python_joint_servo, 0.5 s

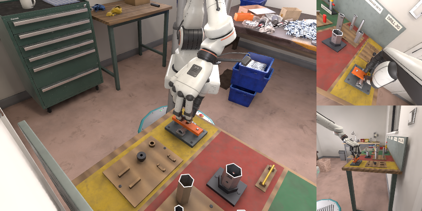R joints -13 -3 125 -57 45 67, 567 30 82, 2 -1 -100, 83 -55 2, 10, tips 21 49 177, 33 78 178, 8 83 178, -14 61 80, -31 59 72. Torso joints 430. Base. Camera 1096 -1 556, -76 -12 -64, -17 99 2
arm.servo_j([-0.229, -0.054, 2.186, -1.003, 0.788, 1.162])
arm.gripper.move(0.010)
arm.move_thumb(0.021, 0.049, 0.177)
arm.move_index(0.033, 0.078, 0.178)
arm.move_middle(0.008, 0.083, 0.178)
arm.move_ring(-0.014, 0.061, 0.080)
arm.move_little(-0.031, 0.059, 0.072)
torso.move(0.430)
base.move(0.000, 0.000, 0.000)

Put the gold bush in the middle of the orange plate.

arm.servo_j([-0.199, -0.070, 2.218, -0.969, 0.698, 1.200])
arm.gripper.move(0.000)
arm.move_thumb(0.021, 0.056, 0.175)
arm.move_index(0.033, 0.076, 0.177)
arm.move_middle(0.008, 0.079, 0.176)
arm.move_ring(-0.015, 0.060, 0.080)
arm.move_little(-0.030, 0.059, 0.073)
